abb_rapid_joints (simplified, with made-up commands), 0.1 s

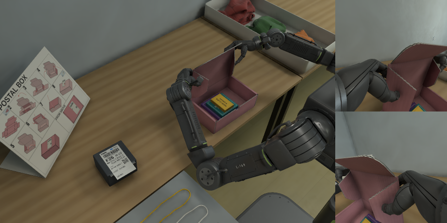R joints 38 43 -36 102 79 -42 33, 564 -94 188, -3 79 -61, 97 17 17, 33, tips 10 12 104, 17 56 105, 3 59 105, -11 59 102, -23 64 92. L joints 29 24 -13 99 71 -64 20, 568 97 187, -6 -78 -62, -96 22 -19, 31, tips 10 -15 104, 18 -58 105, 3 -59 105, -10 -59 102, -23 -87 86. Torso joints 696. Base. Camera -99 827 1076, 51 -44 -74, -65 -76 1
T_ROB_R: MoveAbsJ [37.6,42.7,-36.4,102.0,79.1,-42.4,33.0], v10, fine, tool0;
T_ROB_R: g_MoveTo 33.2;
T_ROB_R: Set_thumb [9.9,11.7,103.9];
T_ROB_R: Set_index [17.3,56.1,105.4];
T_ROB_R: Set_middle [3.4,58.8,104.9];
T_ROB_R: Set_ring [-10.7,59.4,102.3];
T_ROB_R: Set_little [-23.5,63.6,92.0];
T_ROB_L: MoveAbsJ [29.1,24.4,-13.2,98.9,71.0,-63.8,20.1], v10, fine, tool0;
T_ROB_L: g_MoveTo 31.5;
T_ROB_L: Set_thumb [9.9,-14.8,103.9];
T_ROB_L: Set_index [17.8,-58.3,105.3];
T_ROB_L: Set_middle [3.3,-59.4,105.3];
T_ROB_L: Set_ring [-10.4,-59.1,102.1];
T_ROB_L: Set_little [-23.4,-87.4,85.6];
Set_torso [695.8];
Set_base [0.0,0.0,0.0];

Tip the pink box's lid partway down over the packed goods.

T_ROB_R: MoveAbsJ [38.3,41.5,-37.1,101.6,77.5,-42.4,34.2], v50, fine, tool0;
T_ROB_R: g_MoveTo 30.4;
T_ROB_R: Set_thumb [12.6,12.4,104.8];
T_ROB_R: Set_index [17.3,57.1,105.4];
T_ROB_R: Set_middle [3.4,54.8,105.9];
T_ROB_R: Set_ring [-10.7,54.4,102.3];
T_ROB_R: Set_little [-23.5,59.6,92.0];
T_ROB_L: MoveAbsJ [30.1,23.3,-14.1,97.6,71.3,-64.0,20.4], v60, fine, tool0;
T_ROB_L: g_MoveTo 30.9;
T_ROB_L: Set_thumb [12.2,-13.3,104.9];
T_ROB_L: Set_index [17.3,-58.8,105.3];
T_ROB_L: Set_middle [3.3,-54.4,105.3];
T_ROB_L: Set_ring [-10.4,-54.1,102.1];
T_ROB_L: Set_little [-23.3,-87.4,85.5];
